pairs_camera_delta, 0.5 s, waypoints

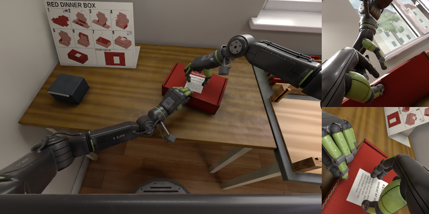R 153 -113 672, 1 55 84, -89 -38 25, 50, tips 17 13 124, 23 75 125, 6 82 125, -10 40 66, -22 39 59. L 120 -45 656, 66 -24 71, -35 74 57, 6, tips 14 -32 124, 16 -62 125, 6 -44 74, -10 -40 66, -21 -39 59. Base. Head 0 57. Camera 1407, 0 -54 -84

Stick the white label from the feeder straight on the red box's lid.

R: position x=+27 y=-42 z=+45 grip=-8 thumb thumb_x=-2 thumb_y=+5 thumb_z=+0 index index_x=+0 index_y=+0 index_z=+0 middle middle_x=+0 middle_y=-6 middle_z=+0 ring ring_x=+0 ring_y=+0 ring_z=+0 little little_x=+0 little_y=+0 little_z=+0 | L: position x=-1 y=+0 z=+0 rotation rx=+0.0 ry=+0.0 rz=-0.1 grip=+1 thumb thumb_x=+0 thumb_y=+0 thumb_z=+0 index index_x=+0 index_y=+0 index_z=+0 middle middle_x=+0 middle_y=+0 middle_z=+0 ring ring_x=+0 ring_y=+1 ring_z=-1 little little_x=+0 little_y=+0 little_z=+0 | base forward=+0 left=+0 turn_left=+0.0
